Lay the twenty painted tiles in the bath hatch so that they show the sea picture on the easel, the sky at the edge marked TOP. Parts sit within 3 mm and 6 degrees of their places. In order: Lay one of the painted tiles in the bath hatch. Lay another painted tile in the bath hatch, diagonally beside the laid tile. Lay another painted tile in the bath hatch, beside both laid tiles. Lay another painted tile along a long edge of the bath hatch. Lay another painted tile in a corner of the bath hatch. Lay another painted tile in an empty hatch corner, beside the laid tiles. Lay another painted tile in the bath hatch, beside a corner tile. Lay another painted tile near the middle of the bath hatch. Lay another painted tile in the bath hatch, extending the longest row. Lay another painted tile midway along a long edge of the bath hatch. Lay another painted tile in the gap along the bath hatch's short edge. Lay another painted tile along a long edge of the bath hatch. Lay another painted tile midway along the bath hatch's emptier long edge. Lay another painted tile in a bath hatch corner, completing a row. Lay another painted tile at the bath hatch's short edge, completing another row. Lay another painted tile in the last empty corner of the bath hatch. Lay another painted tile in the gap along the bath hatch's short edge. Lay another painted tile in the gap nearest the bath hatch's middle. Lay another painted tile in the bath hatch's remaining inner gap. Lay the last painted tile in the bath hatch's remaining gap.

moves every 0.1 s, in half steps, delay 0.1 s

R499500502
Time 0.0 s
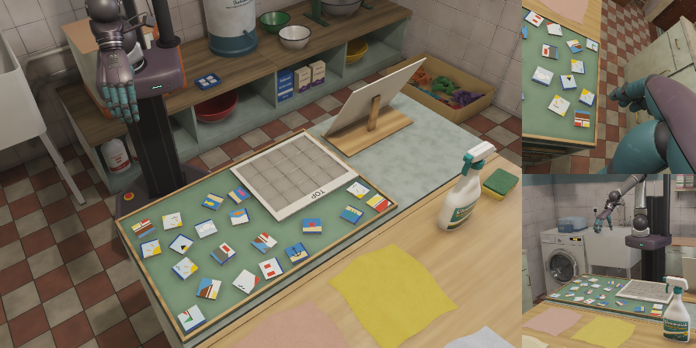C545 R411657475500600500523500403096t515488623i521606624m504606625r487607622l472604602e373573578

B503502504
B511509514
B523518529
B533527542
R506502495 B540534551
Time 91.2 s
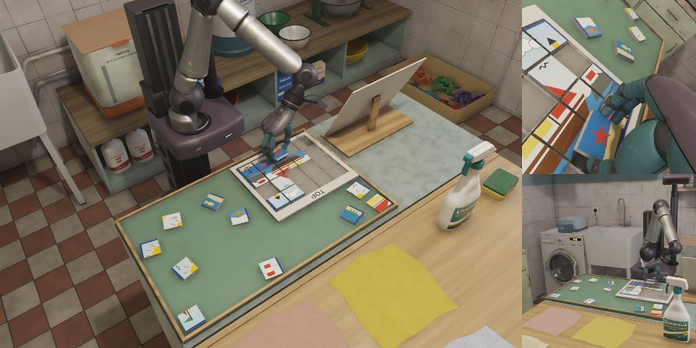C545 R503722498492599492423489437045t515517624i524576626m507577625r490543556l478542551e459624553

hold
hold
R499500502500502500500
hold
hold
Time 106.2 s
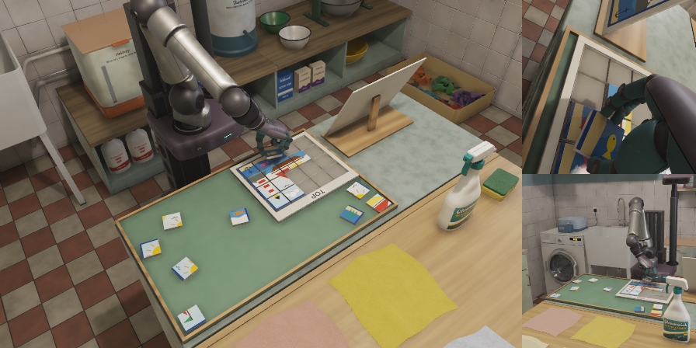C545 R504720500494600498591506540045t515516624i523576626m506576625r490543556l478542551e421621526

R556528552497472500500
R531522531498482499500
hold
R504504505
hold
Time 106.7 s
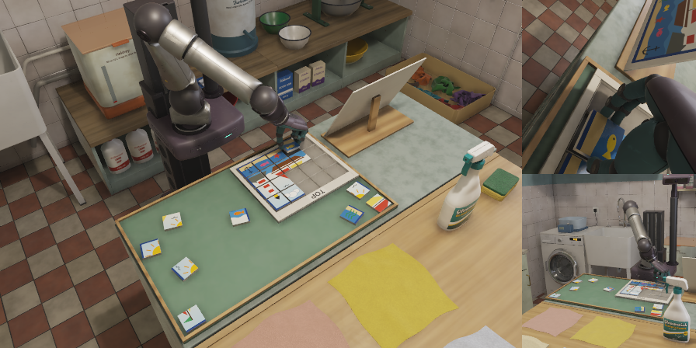C545 R513724508494600496583507555045t515516624i523576626m506576625r490543556l478542551e425624517

hold
hold
R499504502
R499510502500498500500
R499512502
R497512500t500514498i500493499m500493499
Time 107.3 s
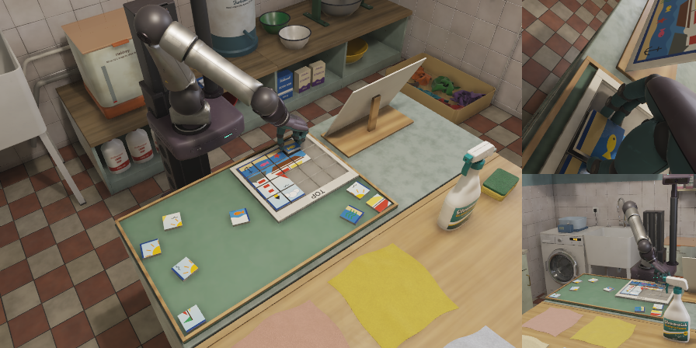C545 R514726509494600496583507556045t515516624i523576626m506576625r490543556l478542551e425625516

Rt500505500i500498500m500498500
Rt500499500i500501500m500501500
Rt500497500i500503500m500503500
Rt500495500i500505500m500505500
Rt500495500i500507500m500506500r500498504l500498504
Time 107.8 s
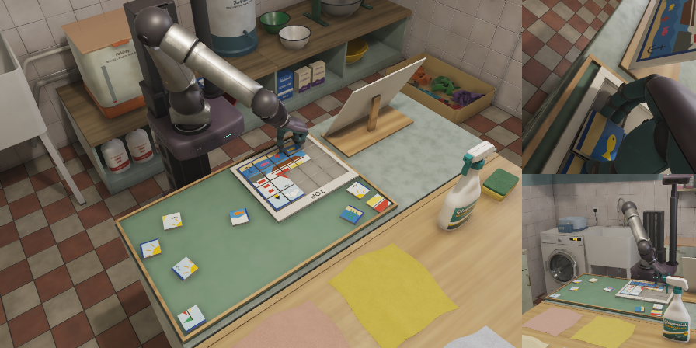C545 R513727509494600496582507556050t515514625i524578626m506578626r490543556l478542551e425625515

Rt500497500i500504500l500499503
Rm500502500r500498507l501498506
R499498502t500501500l501499502
R499490502l500500502
R497480500r500500502l500500502
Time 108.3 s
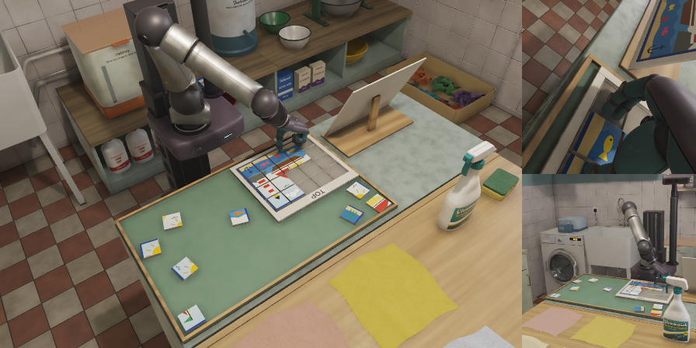C545 R513727509494600496582507556058t515510625i524583626m507583626r490541563l478539556e425625515

R495468494500502500500r500500502
R491462483500506500500r500500502
R479466459500514500500r500500502l501500502
R465474431501522498500
R451484400501532498500r500499501
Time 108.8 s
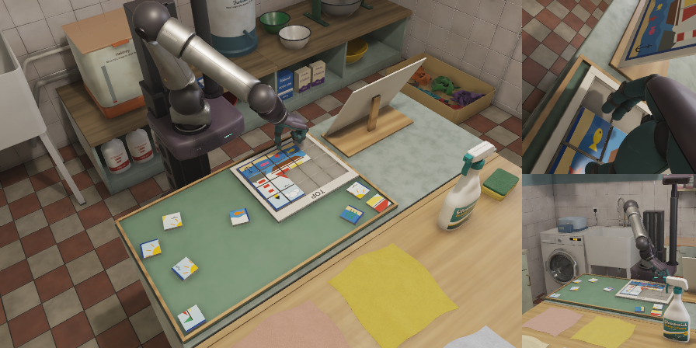C545 R511720503494600497586507551057t515511625i524583626m507583626r490541566l479539559e423623520

R440490374501540498500
R434494359501546498500
R432496355501546498500
R430496354500546497500
R429496355500546497500
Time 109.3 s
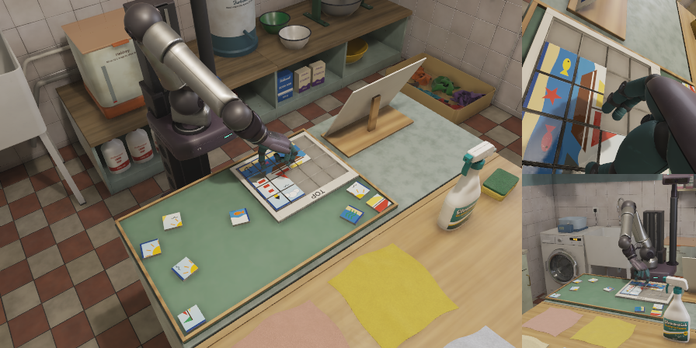C545 R498719475495600500597505522057t515511625i524583626m507583626r490540566l479540559e417625518

R429496355500548497500
R431498357498548499500
R431498357498546499500
R431498357498546499500
R432498355497546498500
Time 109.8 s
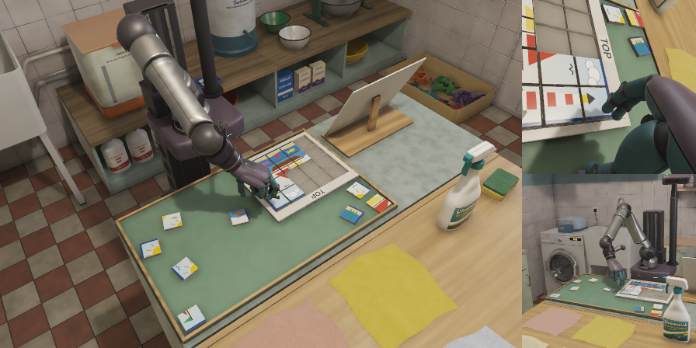C545 R484719444497600501599503488057t515511625i524583626m507583626r490540566l479540559e413629510

R432500355497548498500
R431500357497548498500
R432500358498546499500
R432500358498546499500
R432502358497546498500
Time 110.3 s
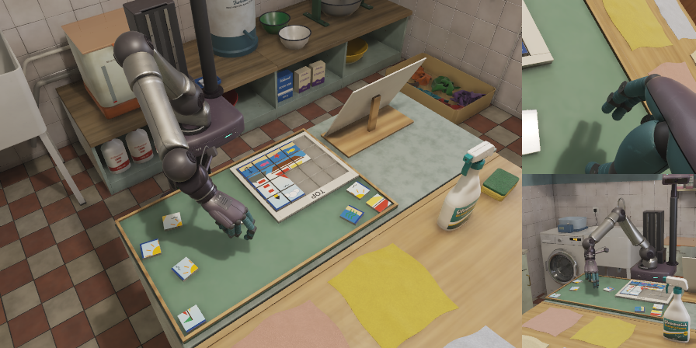C545 R470719413499600501590501456057t515511625i524583626m507583626r490540566l479540559e413636499

R432502358497546498500
R432504358497548498500
R434504356497548498500
R436508360496546499500
R440516374497542500500
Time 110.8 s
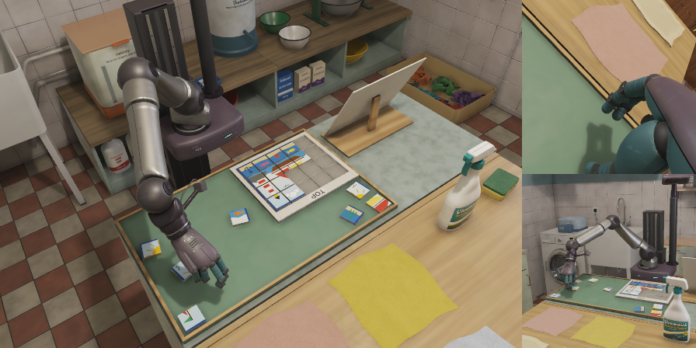C545 R456720383501600500570499428057t515511625i524583626m507583626r490540566l479540559e416648485

R450526394497536500500
R464530422497526500500
R478526450497516500500
R488516473
R497506490498504499500
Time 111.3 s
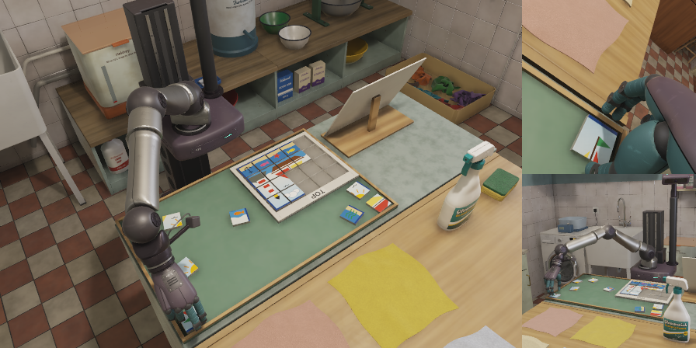C545 R448725367501600499556499417057t515511625i524583626m507583626r490540566l479540559e420660475

hold
hold
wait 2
R499498502505500504500
R498498503510500507500
R498506503510500507500
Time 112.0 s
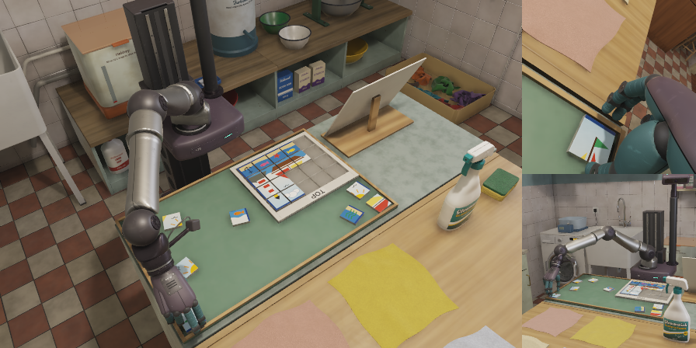C545 R448726366500600500555500416057t515511625i524583626m507583626r490540566l479540559e421662474

R499514504
R500516503
R500512503
R496506509
R492502517
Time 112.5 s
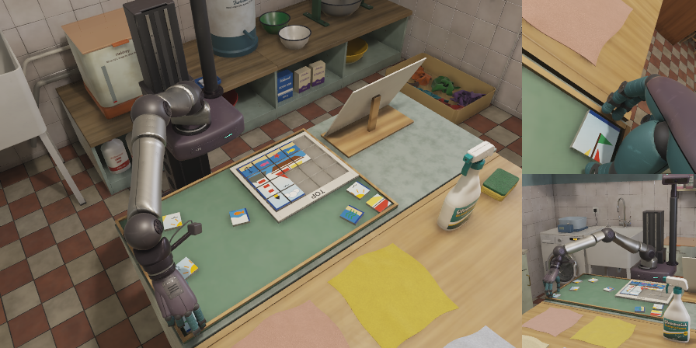C545 R448728367498600504555504416057t515511625i524583626m507583626r490540566l479540559e422663473

R489500522
R487500523
R486500522
R486498522m500499500
R491496516m500499500
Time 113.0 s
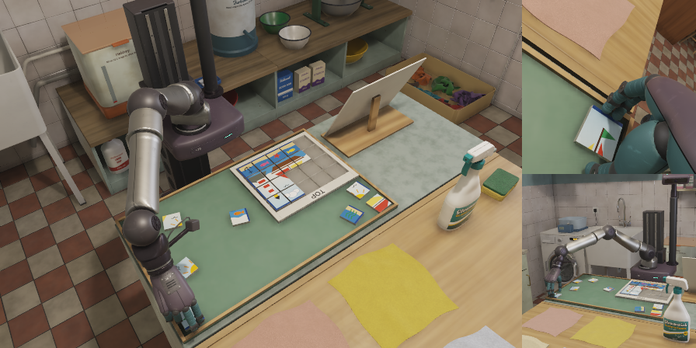C545 R445728370498600503555504416058t515511625i524583626m507583626r490540566l479540559e419659477

R497490508m500499499
R500482503
R502476501
R503482500495500496500
R502492497489500494500
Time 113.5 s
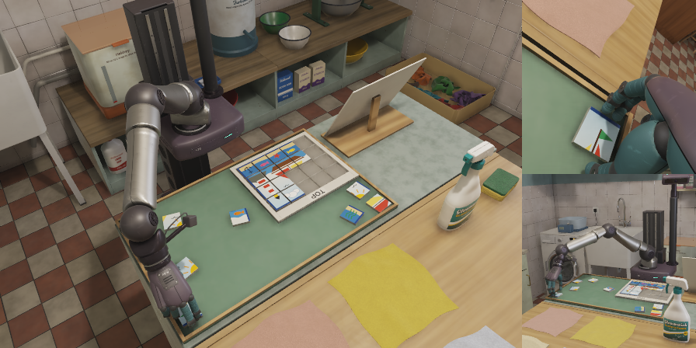C545 R445726371498600503555504416057t515511625i524583626m506582625r490540566l479540559e419657478

R502498497490500493500
hold
R502498501497500498500
hold
hold
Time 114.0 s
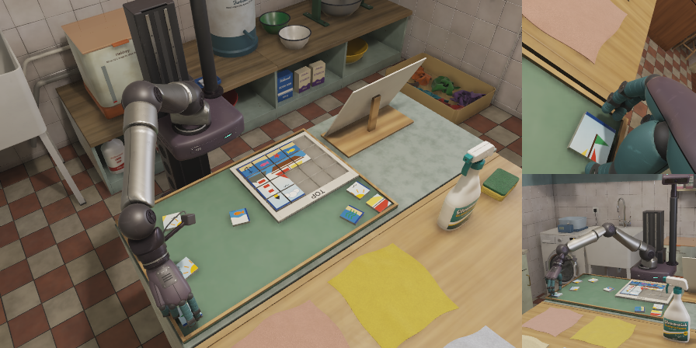C545 R445726371501600499555498416057t515511625i524583626m506582625r490540566l479540559e417656478

hold
R503506500500502500500
R505514496
R505522496
R504522498
R502518501
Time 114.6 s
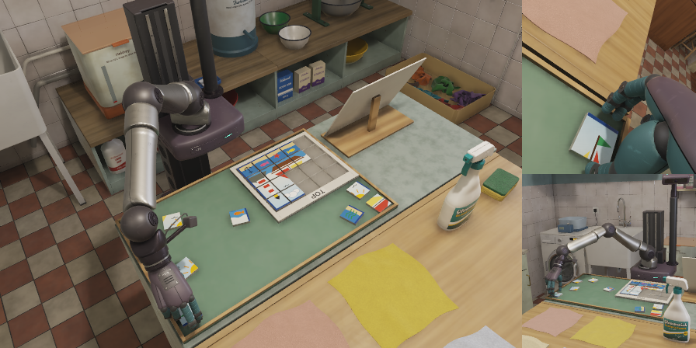C545 R446728370501600499554498416057t515511625i524583626m506582625r490540566l479540559e417657478

R500514503t500505500i500495500m500495501
R500508503t500511500i500489500m500488501
Rt500511500i500489500
Rt500503499i500500499m500500499
Rt501509498i500500499m500499498r500501498l500500499
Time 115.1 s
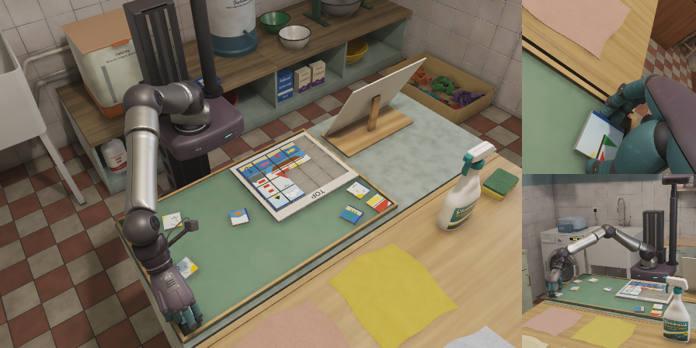C545 R446730370501600499554498416046t515514625i524576626m507576626r490540566l479540559e417658477

Rt501516497i499497498m500496497r500500497l500500497
Rt501518497i499493499m499493498
R500490503t501517497i499491499m499491498r500500497
R500480503r500500497l501501498
R505466506m500491498l501501498
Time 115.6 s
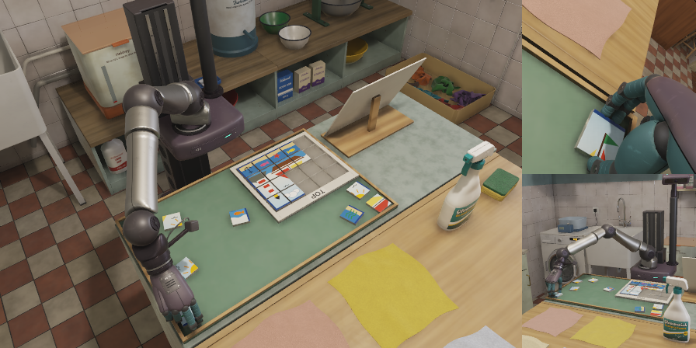C545 R446730370501600499554499416045t515517624i523577625m506577625r490540563l479540556e417658477

R512458517r500500497l501501498
R533456543l500500498
R553456568
R577460597r500501497l500500498
R591466618498500499500
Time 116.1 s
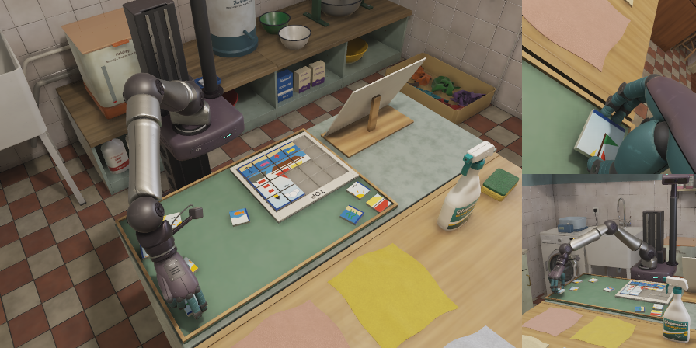C545 R452722377501600499554498416045t515517624i523577625m506577625r490540559l479540553e420647485

R602478630
R607486637r500501499l500501499
R607492637
R607494637498498499500
R604496637r499501499
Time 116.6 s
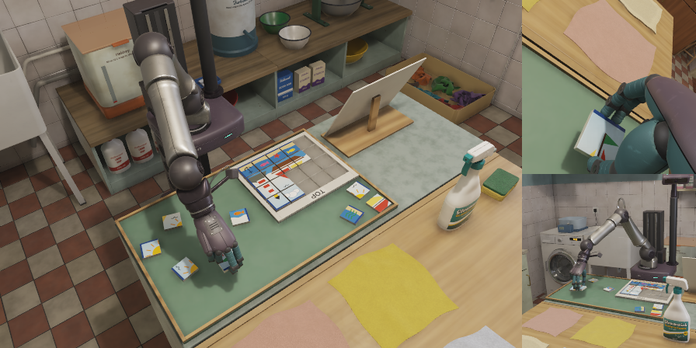C545 R474719404502600498554497416045t515517624i523577625m506577625r490542557l478542551e429631504

R606498638
R607500637
R605500636
R605502636498498499500
R605502636
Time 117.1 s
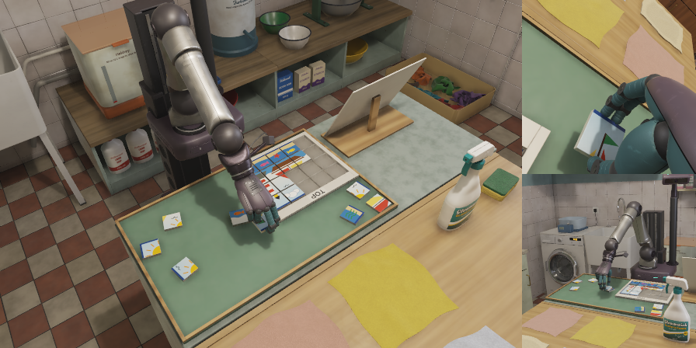C545 R496719432502600497555496416045t515517624i523577625m506577625r490542556l478542551e439623522

R605502636
R605504633
R595514620
R580524603
R557528576
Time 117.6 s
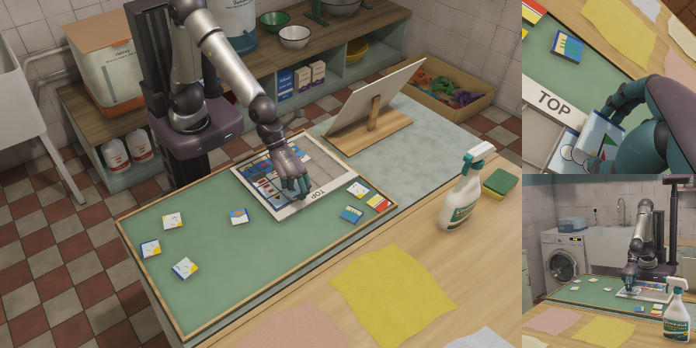C545 R516720456503600496555495417045t515517624i523577625m506577625r490542556l478542551e446621534

R538526552
R519516527498500499500
R507508513
hold
hold
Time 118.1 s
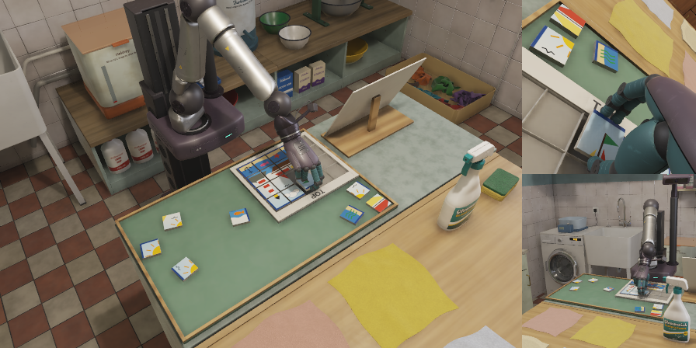C545 R524725467503600495555494417045t515517624i523577625m506577625r490542556l478542551e452622539

hold
Rt500517497r500501500
hold
hold
R496498499
hold
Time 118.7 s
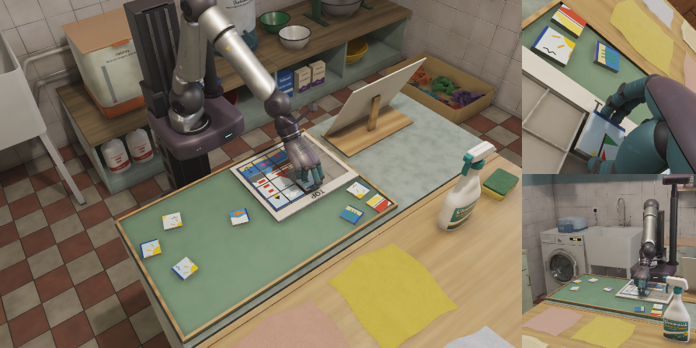C545 R524725467503600495555494417045t514517624i523577625m506577625r490543556l478542551e453622539

hold
hold
R499504502
R498508503
R498512503
R499510502t501513498i500494499m500493499
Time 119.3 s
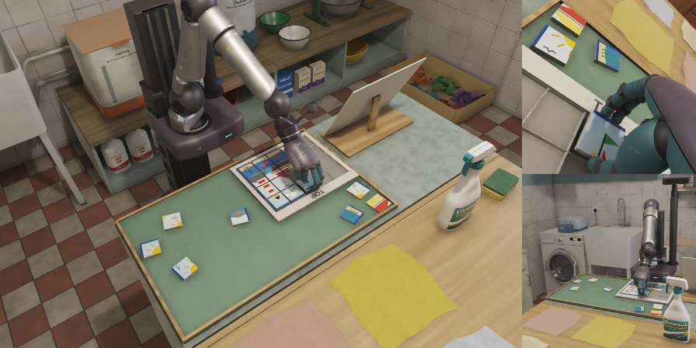C545 R524726467503600495555494417045t514517624i523577625m506577625r490543556l478542551e453622539

Rt500504500i500498500m500498500
R497502500t500499500i500501500m500501500
Rt500497500i500503500m500503500
Rt500495500i500505500m500505500
Rt500496500
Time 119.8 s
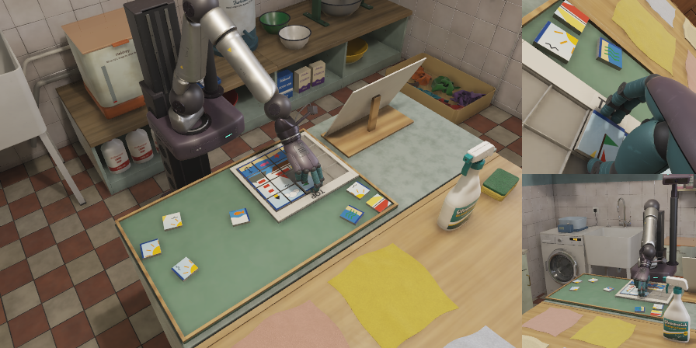C545 R524727467503600495555494417050t514514624i524579625m506579625r490543556l478542551e454622538

Rr500498502l500499502
Rt501499500r500499504l500499503
Ri500501500m500501500
R497488500r500499507l501499505
R500478500500502500500r500499505l501499504
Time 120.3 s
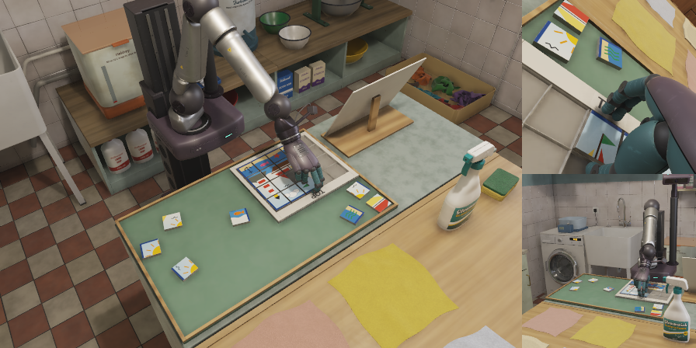C545 R524727467503600495555494417056t515511624i524582625m506582625r490542560l478541554e454622538

R502466497500506500500r500499504l501499504
R506460492500512500500r500500502e489498502
R519464479500526500500
R531470466500544500500l500500501
R549480449503564500500
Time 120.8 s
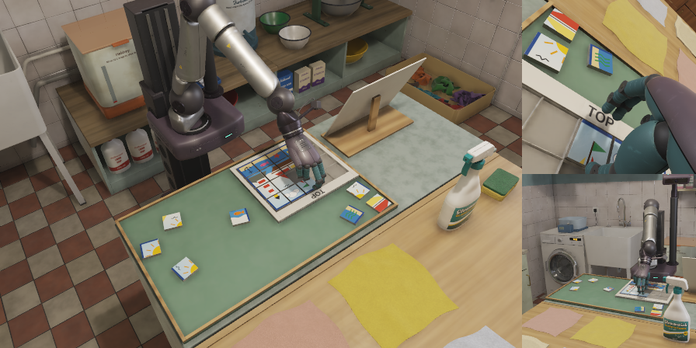C545 R526721465502600495547495412057t515511624i524583625m506583625r490541565l479539559e455623539

R560484438503580500500
R568490431502590501500
R570496428500592500500
R570504428500594500500
R569510429501592498500
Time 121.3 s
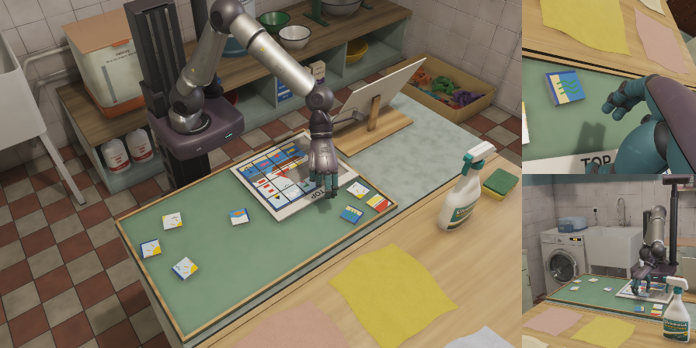C545 R539719452500600497490497401057t515511624i524583625m506583625r490541566l478539559e481637534

R560520438501582498500
R552528449501570498500
R535530464501550498500
R524528475501532498500
R510516487500518500500
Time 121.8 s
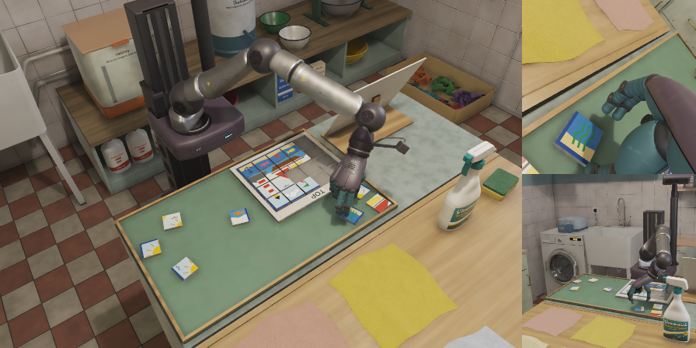C545 R551724440499600498441498419057t515511624i524583625m506583625r490541566l478539559e498661521

R504508495
hold
hold
hold
R497512500
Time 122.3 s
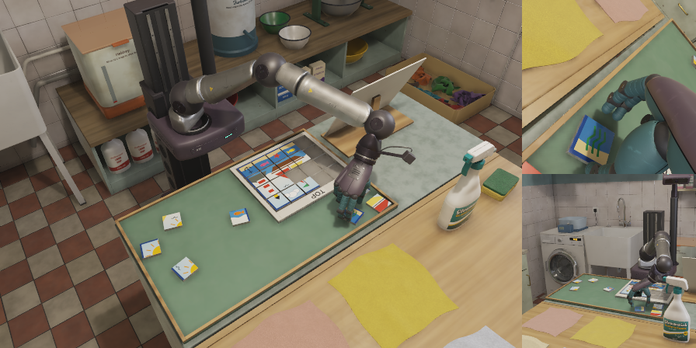C545 R552726439498600498437498422057t515511624i524583625m506583625r490541566l478539559e500664519

R498526499501498498500
R497530500
R497524500t500507500i500494500m500494500
R499512502t500513500i500488500m500488500
R499506502i500488500m500488500
